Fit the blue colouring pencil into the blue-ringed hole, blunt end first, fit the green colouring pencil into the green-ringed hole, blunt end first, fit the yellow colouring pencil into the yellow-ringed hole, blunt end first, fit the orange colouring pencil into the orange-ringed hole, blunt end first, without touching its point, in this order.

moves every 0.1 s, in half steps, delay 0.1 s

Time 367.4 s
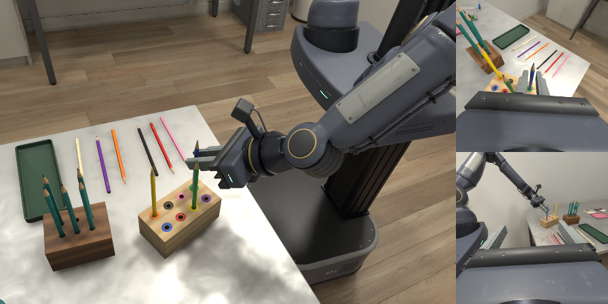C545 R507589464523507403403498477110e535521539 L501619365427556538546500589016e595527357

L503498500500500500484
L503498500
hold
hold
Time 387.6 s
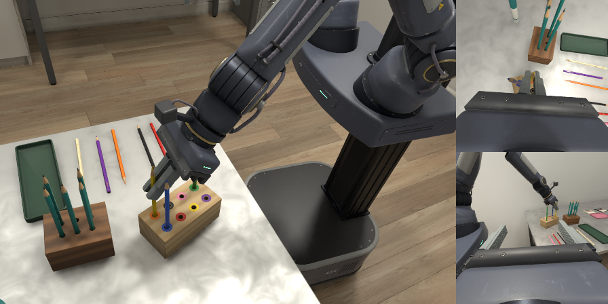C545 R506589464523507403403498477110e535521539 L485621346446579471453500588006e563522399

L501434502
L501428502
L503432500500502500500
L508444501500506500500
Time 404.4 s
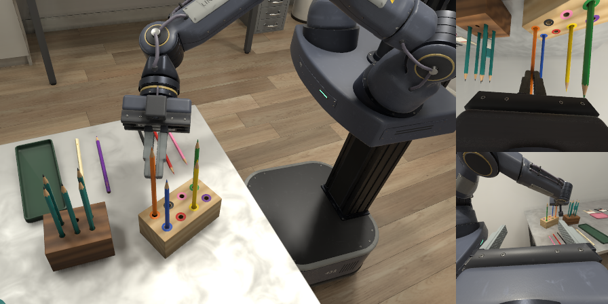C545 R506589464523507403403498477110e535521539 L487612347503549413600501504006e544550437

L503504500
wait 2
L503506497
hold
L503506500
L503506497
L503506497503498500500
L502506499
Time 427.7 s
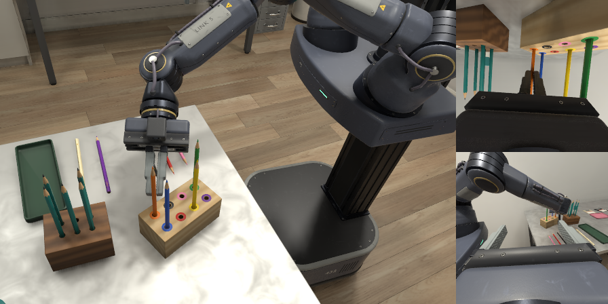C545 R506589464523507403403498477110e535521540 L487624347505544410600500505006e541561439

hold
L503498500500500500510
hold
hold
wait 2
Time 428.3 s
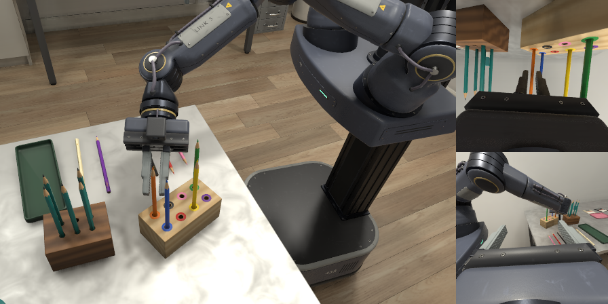C545 R506589464523507403403498477110e535521540 L487624347505544410600500505016e541561439

hold
L501496507
L501488523
L494476542500500500540
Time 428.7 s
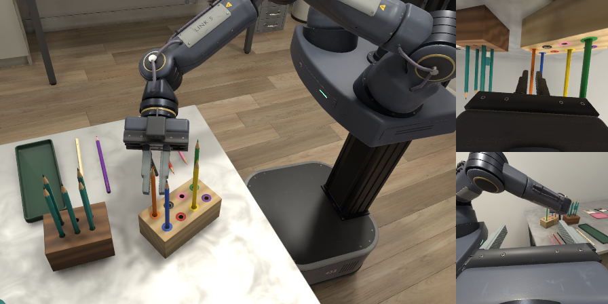C545 R506589464523507403403498477110e535521540 L487624348505544410600500505016e541561439

L486464557500500500540
L472458559500500500540
L460456548500500500540
L457462532500500500540
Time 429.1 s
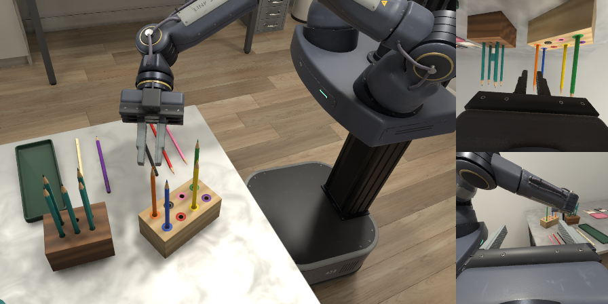C545 R506589464523507403403498477110e535521540 L482616360505544410600500505025e544558444

L467474520500500500527
L484486512
L495494504
L500498500
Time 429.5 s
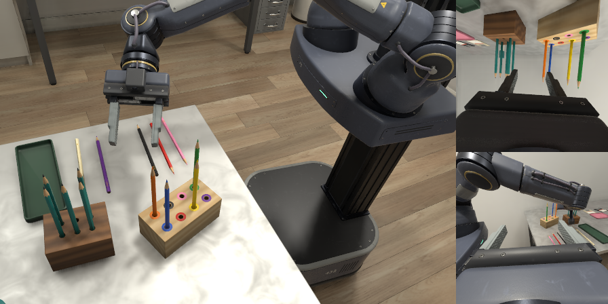C545 R506589464523507403403498477110e535521539 L476612364505544410600500505060e543558442

hold
hold
hold
hold
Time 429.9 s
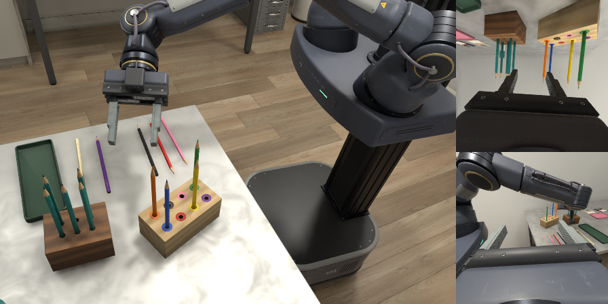C545 R506589464523507403403498477110e535521540 L476612364505544410600500505060e543558442

hold
hold
hold
hold
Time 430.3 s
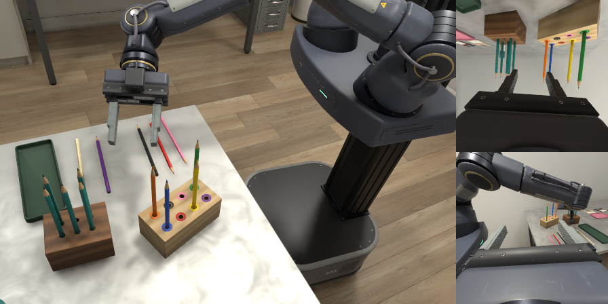C545 R506589464523507403403498477110e535521540 L476612364505544410600500505060e543558442

done
